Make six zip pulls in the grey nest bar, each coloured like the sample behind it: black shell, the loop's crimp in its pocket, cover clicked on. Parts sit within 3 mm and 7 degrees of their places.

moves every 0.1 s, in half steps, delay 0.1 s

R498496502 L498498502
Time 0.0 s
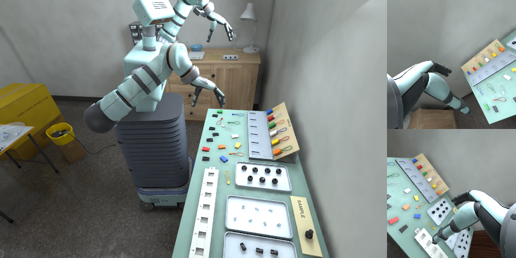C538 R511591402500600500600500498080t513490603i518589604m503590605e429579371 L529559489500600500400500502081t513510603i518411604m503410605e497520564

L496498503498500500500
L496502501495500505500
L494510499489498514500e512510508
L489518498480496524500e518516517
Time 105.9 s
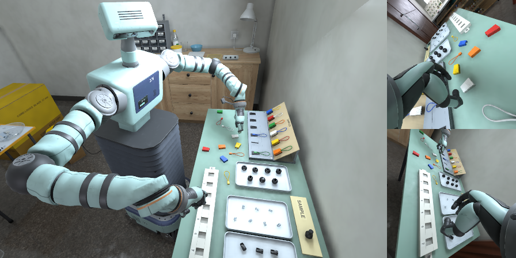C538 R496631325500600500582500558015t514520591i514559591m505536562e407582322 L551661447500600500493500600018t514481591i514439592m505463562e527609539

hold
hold
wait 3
L491510498500498500500
L485522495
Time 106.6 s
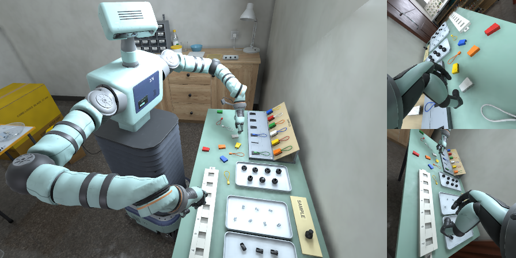C538 R496631325500600500582500558015t514520591i514559591m505536562e407582322 L551661447500600500493500600018t514481591i514439592m505463562e527610539

L485528497
L490528500
L494522501
L496518501
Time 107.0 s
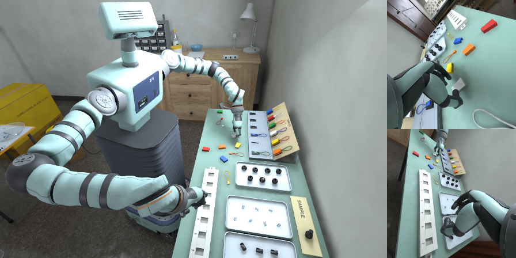C538 R496631325500600500582500558015t514520591i514559591m505536562e407582322 L549667446500600500492500600018t514481591i514439592m505463562e526613538

L498514500
L500508502
hold
hold
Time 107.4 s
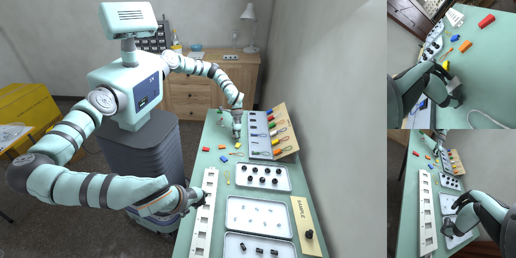C538 R496631325500600500582500558015t514520591i514559591m505536562e407582322 L548671446500600500492500600018t514481591i514439592m505463562e525615538

hold
Lt501495500i501506500
hold
Li501506500
Li500506500
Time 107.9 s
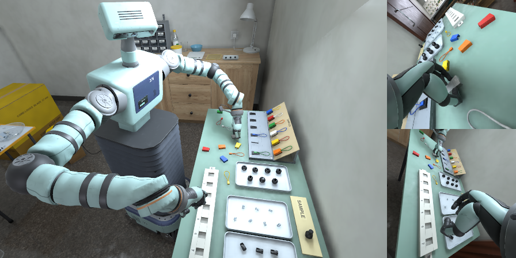C538 R496631325500600500582500558015t514520591i514559591m505536562e407582322 L548671446500600500492500600011t514478591i515444592m505463562e525615538

Li500506500
Lt499500499i500503498
Lt500495497i501506496m500500497
Lt501490495i502509494
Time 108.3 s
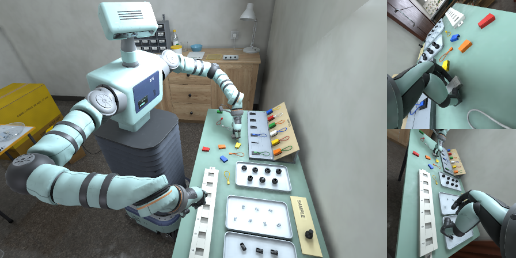C538 R496631325500600500582500558015t514520591i514559591m505536562e407582322 L548671446500600500492500600010t514478591i515448592m505463562e525615538

Lt501491496i502508495
Lt501489496i502511495m500500497
hold
Lm500500497
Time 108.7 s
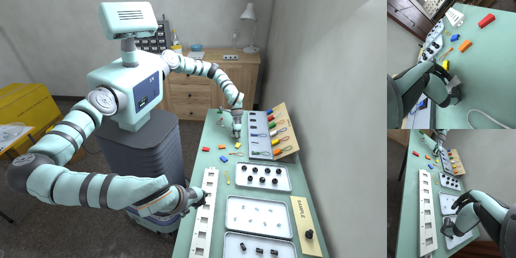C538 R496631325500600500582500558015t514520591i514559591m505536562e407582322 L548671446500600500492500600008t515476590i515448592m505463558e525615538

Lm500500497
L498484500
L498462500
L502436502500504502500m500499498
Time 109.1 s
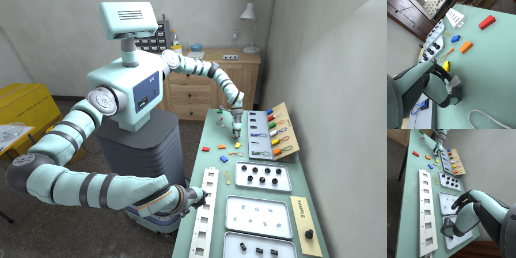C538 R496631325500600500582500558015t514520591i514559591m505536562e407582322 L548669446500600500492500600008t515476591i515448592m505463555e525615538

L508416500499510504500
L535422499498514509500
L573452496500518512500
L594480492500520512500
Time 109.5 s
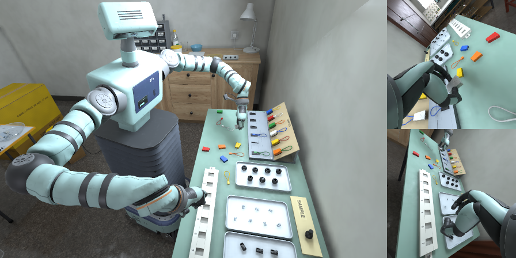C538 R496631325501600500582500558015t514520591i514559591m505536562e407582322 L554654446495600500501500600009t515476591i515448592m505462553e529606537

L596496490498518511500
L578510493500516508500
L551528498502514508500
L524534499501510506500
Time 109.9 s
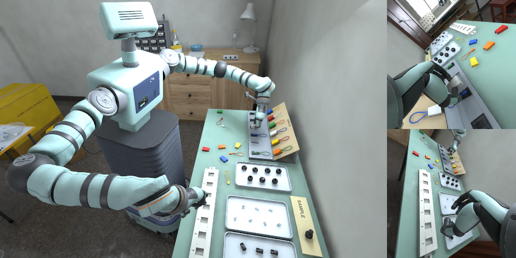C538 R496631325500600500582500558015t514520591i514559591m505536562e407582322 L573655444487599501515501599009t515476591i515448592m505462553e535607522

L508530500500506502500
L500520502
hold
L496500503500500500500
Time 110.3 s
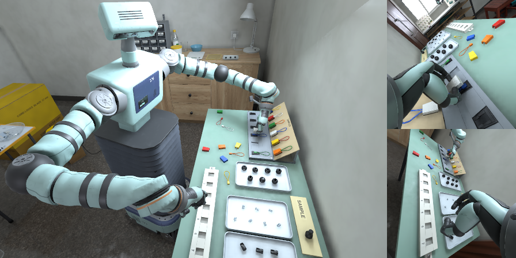C538 R496631325500600500582500558015t514520591i514559591m505536562e407582322 L575660444484599501518502598009t515476591i515448592m505462553e535610514

hold
L498498502
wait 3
L494504503500502500500
L492512502
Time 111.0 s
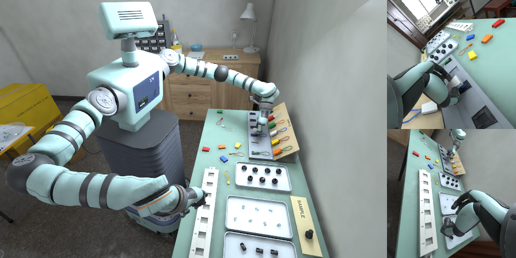C538 R496631325500600500582500558015t514520591i514559591m505536562e407582322 L575661444484599501519502598009t515476591i515448592m505462553e535610514

L494514501502502500500
L496514503
L496512503500502500500
L496510503
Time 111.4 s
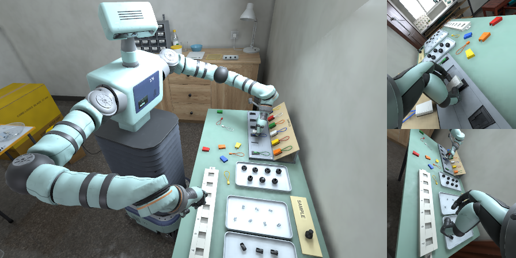C538 R496631325500600500582500558015t514520591i514559591m505536562e407582322 L574664444484599503520501598009t515476591i515448592m505462553e534612513

L498506502
L498504500
L494500501
L493498503
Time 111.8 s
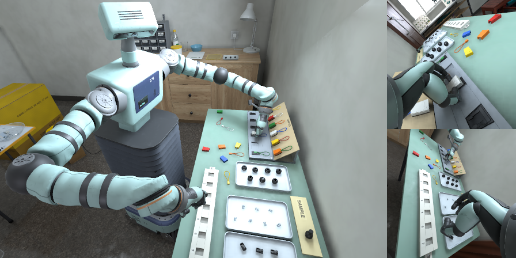C538 R496631325500600500582500558015t514520591i514559591m505536562e407582322 L574666444484599503521501598009t515476591i515448592m505462553e534613512

L493498503
L493498503
L494502503
L496506503
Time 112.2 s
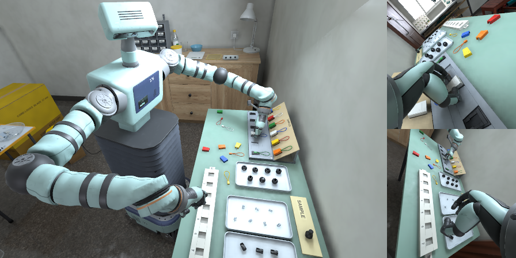C538 R496631325500600500582500558015t514520591i514559591m505536562e407582322 L573667444484599503521501598009t515476591i515448592m505462553e534613514

hold
hold
hold
Lt500495498i501506498
